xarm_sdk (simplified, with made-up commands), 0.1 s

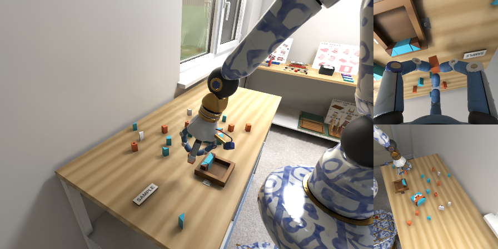R 447 54 91, 23 6 -97, 67 72 20, 19, tips 0 -19 132, 14 8 132, -15 9 132. Base. Camera 247 479 489, 40 -75 -52, -87 -50 5
arm.set_servo_cartesian([447.2, 54.5, 91.4, 168.2, 7.4, 135.4])
arm.set_gripper_position(114)
arm.move_thumb(0.0, -19.0, 132.4)
arm.move_index(14.2, 8.3, 132.1)
arm.move_middle(-14.9, 8.5, 132.4)
base.move(0.0, 0.0, 0.0)

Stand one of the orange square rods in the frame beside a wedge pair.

arm.set_servo_cartesian([403.7, 23.4, 84.1, 169.2, 6.9, 134.0])
arm.set_gripper_position(95)
arm.move_thumb(0.0, -18.1, 131.8)
arm.move_index(13.1, 7.8, 131.4)
arm.move_middle(-12.9, 7.6, 130.8)
